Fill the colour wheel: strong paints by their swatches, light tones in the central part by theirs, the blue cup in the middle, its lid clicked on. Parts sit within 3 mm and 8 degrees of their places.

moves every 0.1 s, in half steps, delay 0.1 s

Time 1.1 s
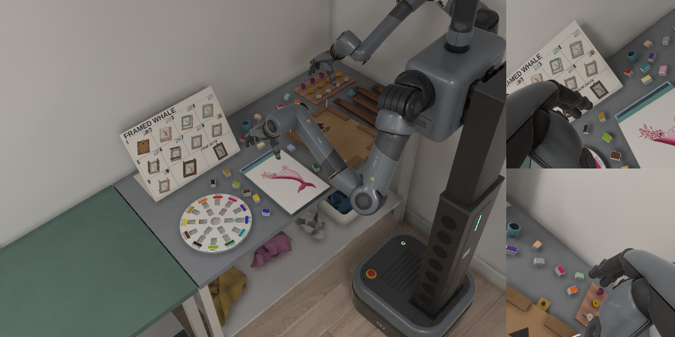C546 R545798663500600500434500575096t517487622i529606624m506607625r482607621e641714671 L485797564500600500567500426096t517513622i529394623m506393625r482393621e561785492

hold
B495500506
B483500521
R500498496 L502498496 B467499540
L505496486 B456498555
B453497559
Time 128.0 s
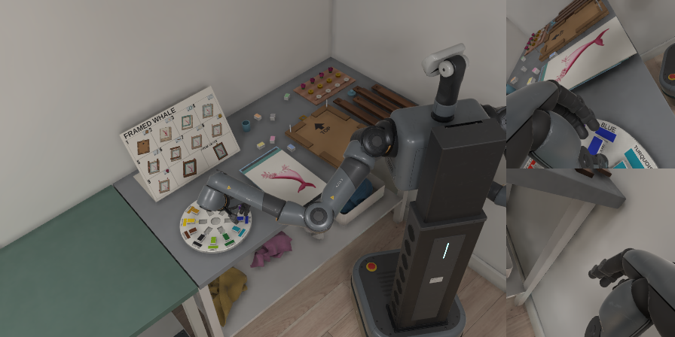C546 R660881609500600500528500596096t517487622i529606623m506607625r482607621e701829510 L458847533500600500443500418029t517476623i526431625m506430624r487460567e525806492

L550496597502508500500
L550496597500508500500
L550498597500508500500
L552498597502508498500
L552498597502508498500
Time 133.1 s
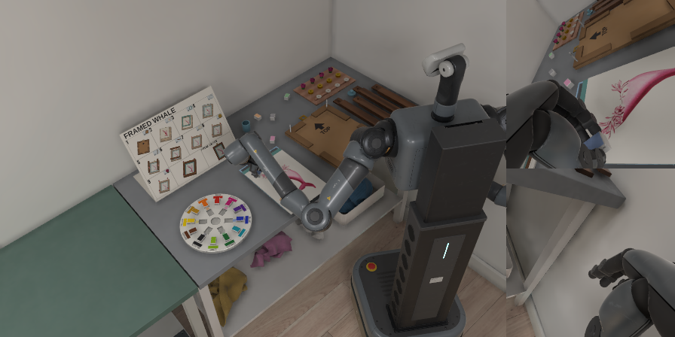C546 R660881609500600500528500596096t517487622i529606623m506607625r482607621e701829510 L472839575500600500464500407015t517470623i525438625m506439624r486458557e524813497

L436510408498476500500
L438514408498478500500
L438520410498478500500
L440524412498478500500
L447528423500482502500
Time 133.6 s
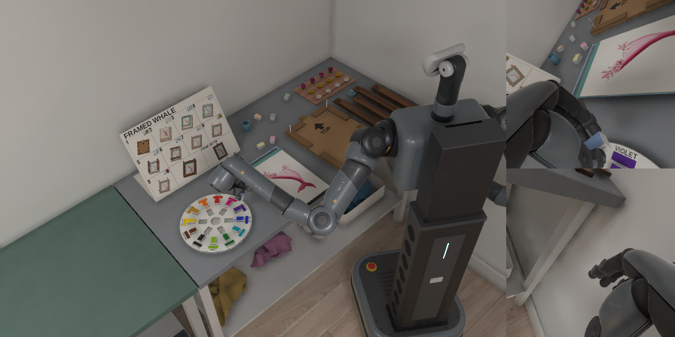C546 R660881609500600500528500596096t517487622i529606623m506607625r482607621e701829510 L455842550501600500486500401015t517470623i525438625m506439624r486458557e528812493

L457532438500486502500
L472530459
L484524476498496502500
L495514491
hold
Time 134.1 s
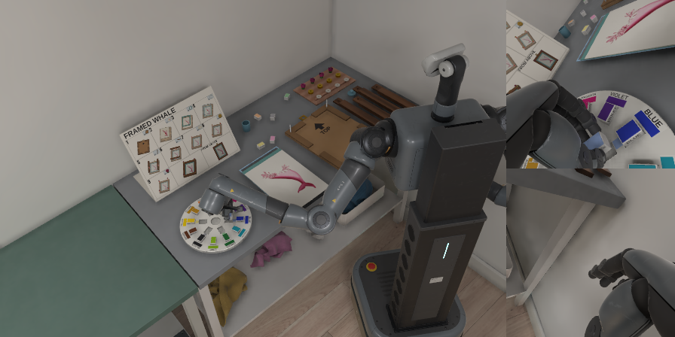C546 R660881609500600500528500596096t517487622i529606623m506607625r482607621e701829510 L445850536500600500497500400015t517470623i525438625m506439624r486458557e526811493

L500500500500500500500
L500500500
hold
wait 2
L502502502500502500500
L502504502
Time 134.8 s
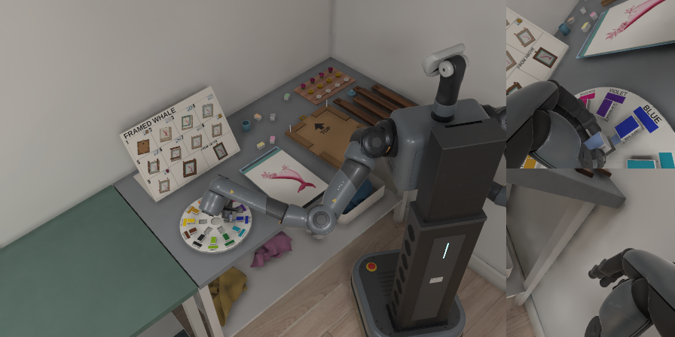C546 R660881609500600500528500596096t517487622i529606623m506607625r482607621e701829510 L444850535500600500497500400015t517470623i525438625m506439624r486458557e527811494

L502506502500502500500
L500508502
L500508500
L500506500
L502506500
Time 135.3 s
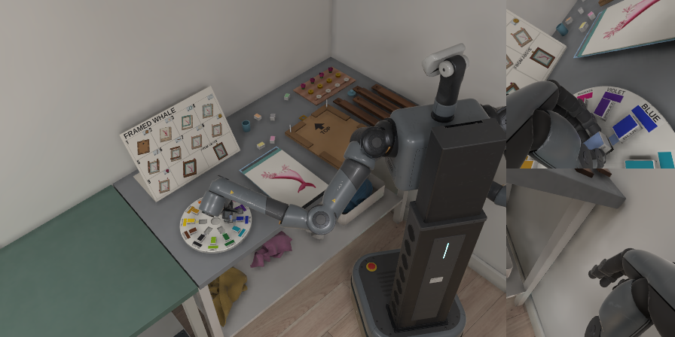C546 R660881609500600500528500596096t517487622i529606623m506607625r482607621e701829510 L445852536500600500496500400015t517470623i525438625m506439624r486458557e526812494

L500506500
hold
L500500500
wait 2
Lt501490498i500506498m500506498
L500502500t500496499i500502499m500502499
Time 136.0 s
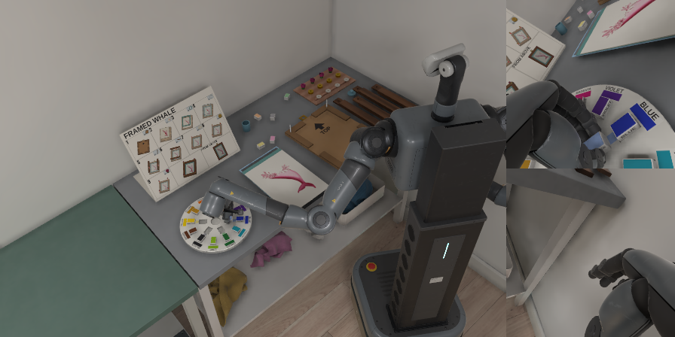C546 R660881609500600500528500596096t517487622i529606623m506607625r482607621e701829510 L445853536500600500496500400015t517470623i525438625m506439624r486458557e527812494

Lt500501500i500499500m500499500
Li500498500m500498500
Lt500501500i500498500m500498500
Lt500502500i500497500m500498500
L500500498t500506500i501493500m500493500r500501502
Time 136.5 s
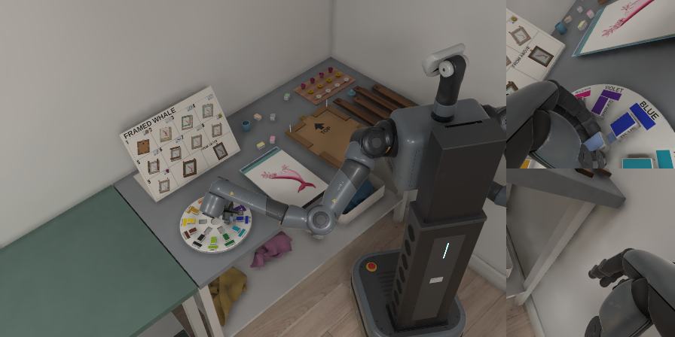C546 R660881609500600500528500596096t517487622i529606623m506607625r482607621e701829510 L445854536500600500496500400019t517472623i525436625m506437625r486458557e527812494

Lt500507500i501493500m500492500r500501505
L500496498t500504500m500494500r500502506
L500490498t501500500i500498500m500498500r500501506
L500482500t500499500r500501505
L502476502
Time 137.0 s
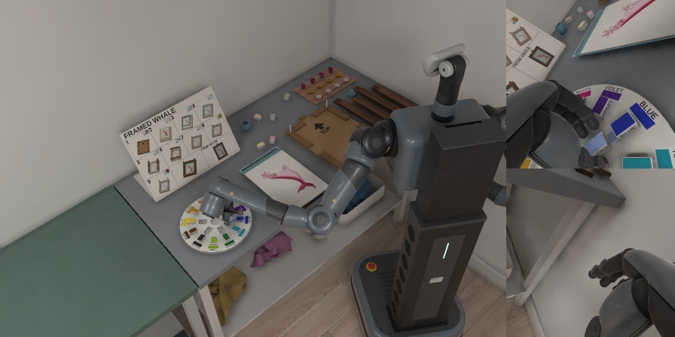C546 R660881609500600500528500596096t517487622i529606623m506607625r482607621e701829510 L445853535500600500496500400033t517478623i526429625m506429625r487460563e527812494

L505476512r500500502
L509478529500498500500e503494494
L515484552500492500500r500500501
L522490570500488500500
L528494589500484500500
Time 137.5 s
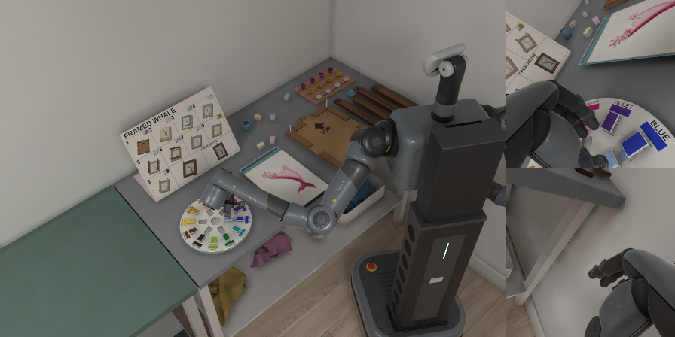C546 R660881609500600500528500596096t517487622i529606623m506607625r482607621e701829510 L447847541500600500499500400032t516477623i526429625m506429625r487460566e527811493

L531496599500482500500
L531496601502482500500
L533496603502480500500
L533496601500478500500
L533498603500478500500
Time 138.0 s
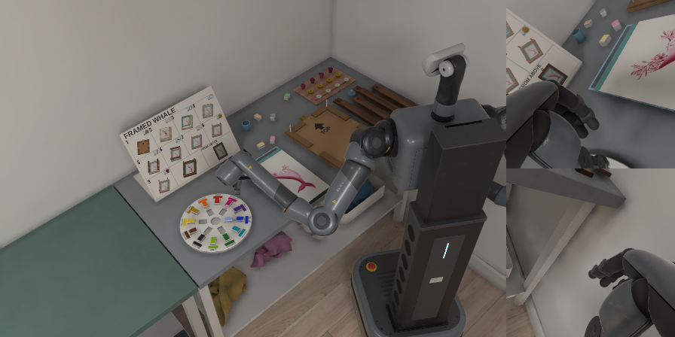C546 R660881609500600500528500596096t517487622i529606623m506607625r482607621e701829510 L455846567500600500515500401032t516477623i526429625m506429625r487460567e529816496

L531498601502480500500
L531500601502478502500
L531500601502478502500
L533500603502478500500
L533502601500480500500
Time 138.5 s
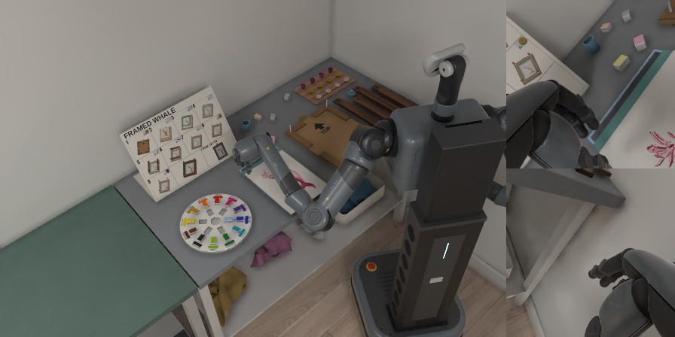C546 R660881609500600500528500596096t517487622i529606623m506607625r482607621e701829510 L463846594500600500534500406032t516477623i526429625m506429625r487460567e525821505

L531504601500480500500
L531504601500480500500
L531506599502482500500
L528508589502486500500
L524510572502488500500
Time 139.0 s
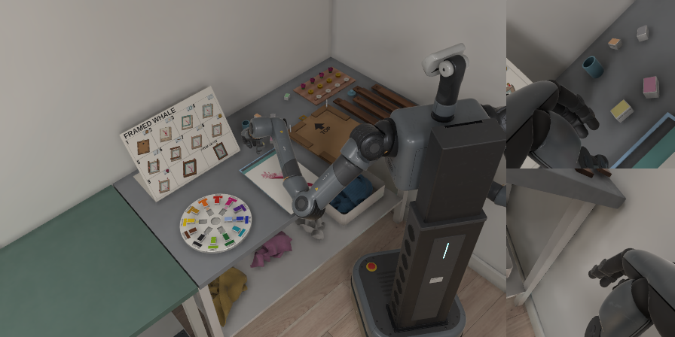C546 R660881609500600500528500596096t517487622i529606623m506607625r482607621e701829510 L472847621500600500551500414032t516477623i526429625m506429625r487460567e519825522

L518510550
L511510531500498500500
L505506514
hold
hold
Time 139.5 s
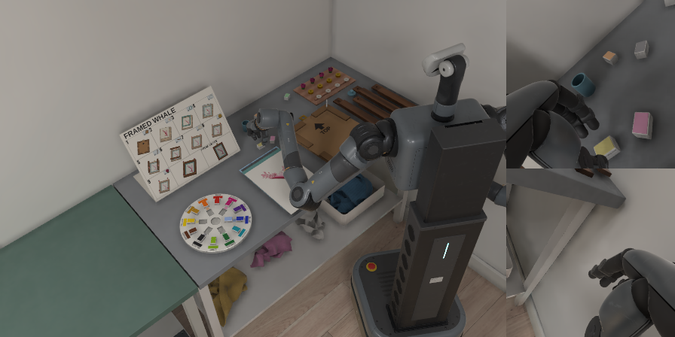C546 R660881609500600500528500596096t517487622i529606623m506607625r482607621e701829510 L475850634500600500556500417032t516477623i526429625m506429625r487460567e517827532

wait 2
L500510502500498500500
L500520504
L500526504
L500528502t500498500i500503500m500503500
L500522500t500495500i500505500m500505500
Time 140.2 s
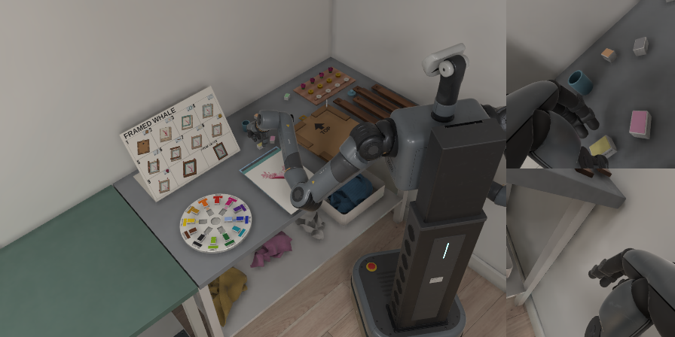C546 R660881609500600500528500596096t517487622i529606623m506607625r482607621e701829510 L475853634500600500556500417032t516477623i526429625m506429625r487460567e518827532

L500514500m500505500
Lt500496500i500505500m500505500
Lt500497500i500505500m500505500
Lt500497500i500505500m500505500
Lt500496500i499505500m500506500
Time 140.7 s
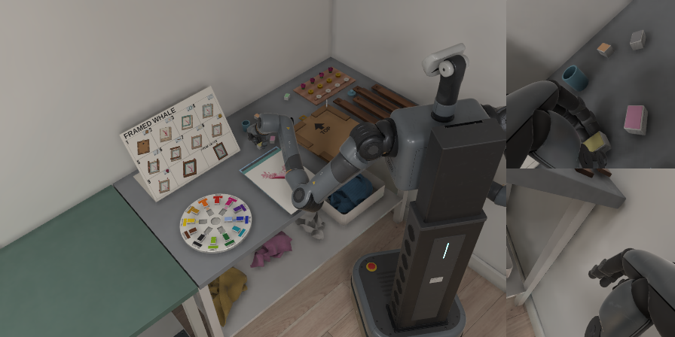C546 R660881609500600500528500596096t517487622i529606623m506607625r482607621e701829510 L475857635500600500556500417020t517472623i525436625m506436625r487460567e519828532

Lt500499500i500501500m500501500
L500498500t501493498i500503499m500503498r500500499
L500490498t501487496i500505498m500505497r500500497
L497478492t502484495i499507497m500507496
L484470472500502500500m500507497r500500497
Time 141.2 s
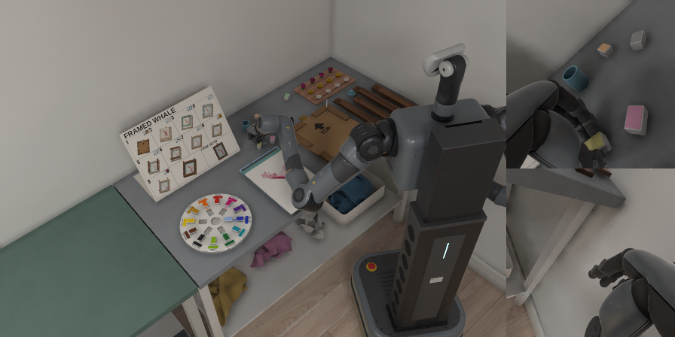C546 R660881609500600500528500596096t517487622i529606623m506607625r482607621e701829510 L475856634500600500556500417016t517471623i525438625m506438625r487460566e519828532

L474470452500508500500i499509497m500508497r500500497
L462474430500512500500r500500497
L453478416500514500500r500500497
L448482407500516500500
L446484405500518500500t501485496r500499497
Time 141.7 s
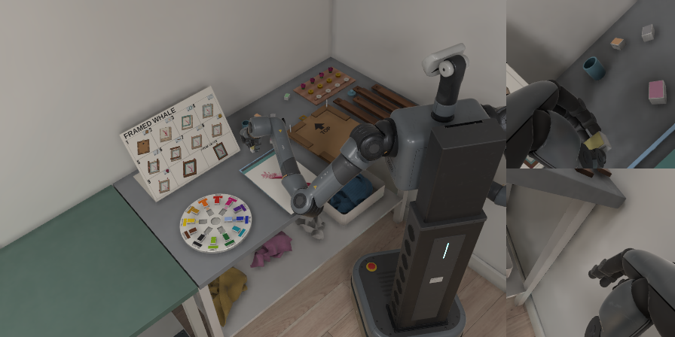C546 R660881609500600500528500596096t517487622i529606623m506607625r482607621e701829510 L468849620500600500550500413015t517470623i525438624m506439624r487460561e518824521

L446488403500518500500
L446492403498520500500
L446494403498520500500i499508498r500499499
L446496403500520500500
L446498405500520500500
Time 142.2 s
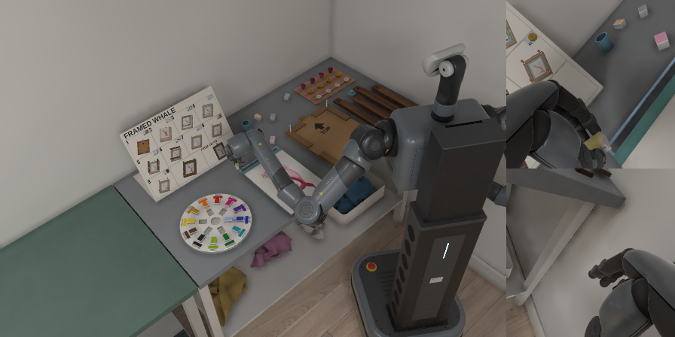C546 R660881609500600500528500596096t517487622i529606623m506607625r482607621e701829510 L453845594500600500534500406015t516470623i525438624m506439624r487459558e520818508

L446498405498520500500r500499499
L446498403498520500500
L446502403500520500500
L446504403500520500500
L446506403498518500500
